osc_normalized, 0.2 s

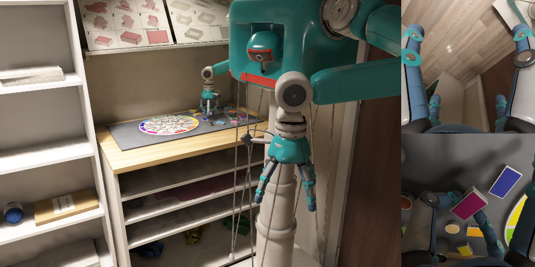R -16 -625 53, 0 -1 -100, 85 -52 0, 25, tips 0 -19 123, 91 0 113, 0 19 123, -93 0 111. L 343 423 198, 0 0 -100, 0 -100 0, 126, tips 0 73 123, 73 0 123, 0 -73 123, -73 0 123. Base. Camera 753 869 550, -40 -85 -35, -90 44 -4

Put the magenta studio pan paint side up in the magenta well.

[0.269, 0.041, 0.070, -0.001, 0.001, -0.103, 0.84, 0.000, 0.000, 0.000, 0.000, 0.000, 0.000, 0.000, 0.000, 0.000, 0.000, 0.000, 0.000, 0.000, 0.000, 0.000, 0.000, 0.000, 0.000, -1.00, 0.000, 0.000, 0.000, 0.000, 0.000, 0.000, 0.000, 0.000, 0.000, 0.000, 0.000, 0.000, 0.000, 0.000, 0.000]
